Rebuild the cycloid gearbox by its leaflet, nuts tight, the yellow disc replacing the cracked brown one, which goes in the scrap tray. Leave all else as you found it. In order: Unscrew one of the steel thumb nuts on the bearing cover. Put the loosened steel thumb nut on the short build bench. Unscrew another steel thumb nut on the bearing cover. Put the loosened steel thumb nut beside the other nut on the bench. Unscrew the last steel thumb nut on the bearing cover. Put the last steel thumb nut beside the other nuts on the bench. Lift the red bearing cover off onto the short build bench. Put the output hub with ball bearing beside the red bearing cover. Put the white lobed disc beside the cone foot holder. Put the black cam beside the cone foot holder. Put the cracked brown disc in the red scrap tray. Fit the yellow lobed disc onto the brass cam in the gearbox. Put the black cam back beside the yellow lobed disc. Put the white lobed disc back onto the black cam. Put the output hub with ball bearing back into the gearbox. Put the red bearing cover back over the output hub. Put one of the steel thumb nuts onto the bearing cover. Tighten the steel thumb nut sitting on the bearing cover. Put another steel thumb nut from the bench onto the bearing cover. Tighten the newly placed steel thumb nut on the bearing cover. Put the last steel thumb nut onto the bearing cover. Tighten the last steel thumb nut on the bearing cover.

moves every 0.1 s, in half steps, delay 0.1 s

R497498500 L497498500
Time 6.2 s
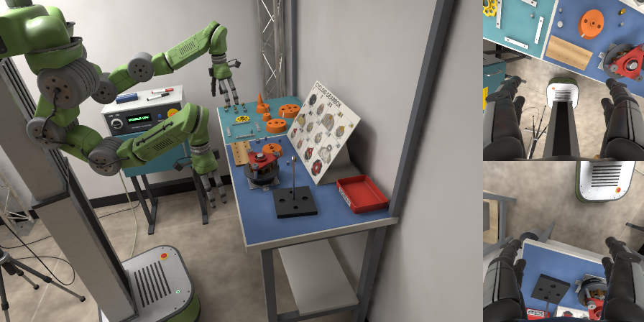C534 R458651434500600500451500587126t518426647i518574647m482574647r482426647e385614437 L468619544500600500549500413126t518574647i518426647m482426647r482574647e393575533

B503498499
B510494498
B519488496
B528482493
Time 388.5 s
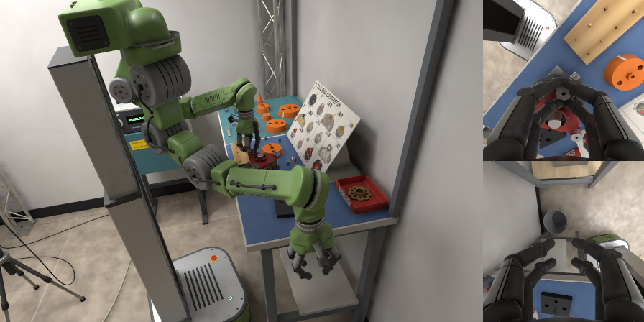C534 R529658362510599503402510483025t518480646i518521647m482521647r482480647e466612409 L490662505500600499567501574000t519502646i518495645m482497646r482505647e415612516

L497498500500618500500
L496498502500618500500
L497500500500616500500
L497500500500618497500
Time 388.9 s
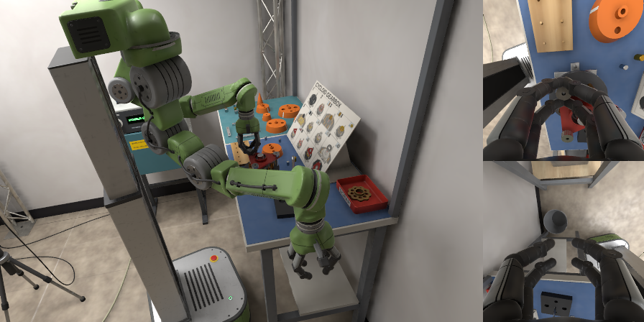C534 R529658362510600503402510483025t518480646i518521647m482521647r482480647e466611409 L490662505499600500600501497000t519502646i518495645m482497645r482505647e415610516

L496498502498618499500
L496498502500616500500
L497498500500618500500
L497498500500618500500
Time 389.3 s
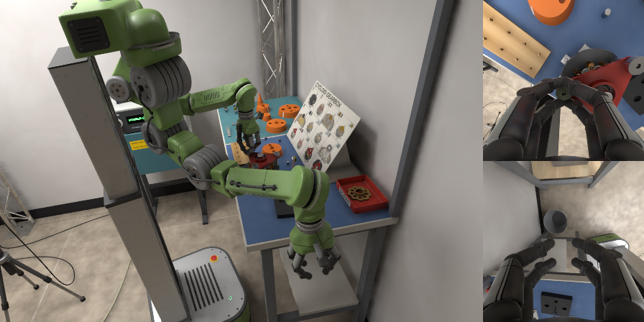C534 R529658362510599503402510483025t518480646i518521647m482521647r482480647e466611409 L490662505499600500563501422000t519502646i518495645m482497645r482505647e414606516

L497498500498618499500
L496498502498610499500
L496498502500570500500
L497500500500526500500t500494497i500511495m500510495r500486493
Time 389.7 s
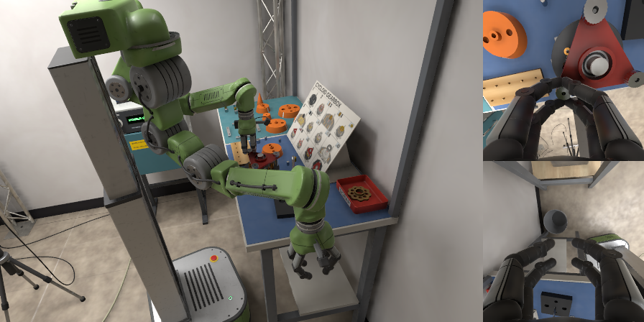C534 R529658362510599503402510483025t518480646i518521647m482521647r482480647e466611409 L490661506500600500484500401000t519503646i518492646m482496646r482507647e414605516

Li500513495m500511495r500484493
Lt500495498i500510496m500508497r500488495
Li500509496
L497498500500498500500t499501499i500503498m500502498r500495497e500506500
L499498502500488500500t499512500i500492499m500489500r500508498
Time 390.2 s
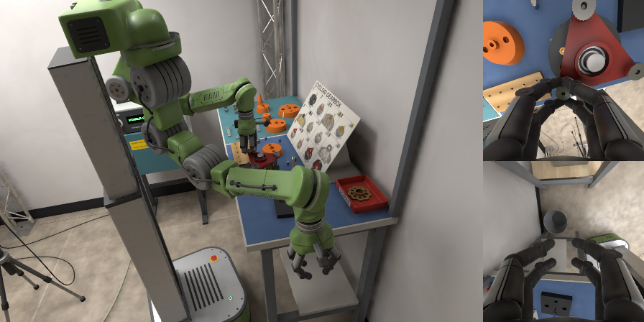C534 R529658362510599503402510483025t518480646i518521647m482521647r482480647e466611409 L490662505500600500482500402000t519504646i518492647m482496646r482507648e414606516

L499498502500450500500t499519500i500485500m500481500r500516499
L496498502500408500500t500519501i500483501m500481501r500517500
L496498502500386500500t500511500i500489501
L497498500501384498500t500504500
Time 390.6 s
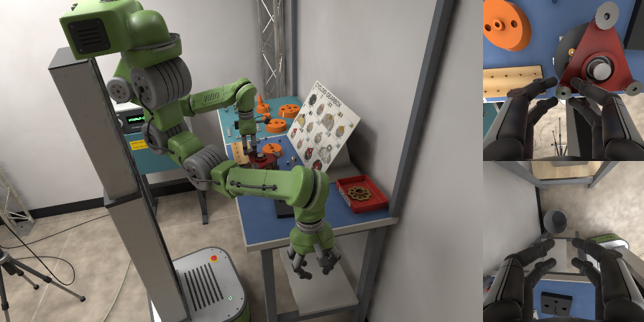C534 R529658362510600503402510483025t518480646i518521647m482521647r482480647e466612409 L490661505500600500518500402025t518521647i518480646m482481646r482519646e414608516

L497500500501384498500
L497500500500384500500
L499498502500382500500
L499498502500382500500t500499500
